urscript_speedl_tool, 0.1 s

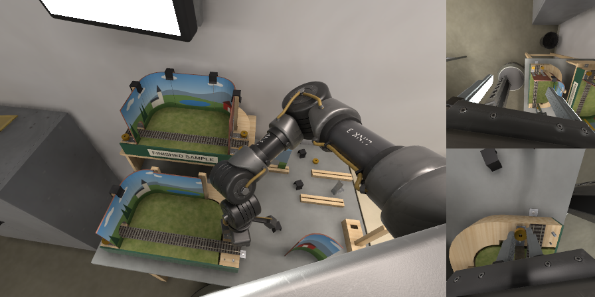R 39 687 199, -1 100 0, 15 0 -99, 24. L -456 271 100, 0 100 0, 36 0 93, 110. Base. Head -14 52. Camera 769, 0 79 62, 100 0 0

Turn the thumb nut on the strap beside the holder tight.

speedl(in_tool([0.004, -0.002, 0.000, 0.01, -0.01, 2.19]), a=5) # right
rq_move(255) # right
speedl(in_tool([0.000, 0.000, 0.000, 0.00, 0.00, 0.00]), a=5) # left
rq_move(0) # left
set_base([0.000, 0.000, 0.00])
set_head([0.00, 0.00])
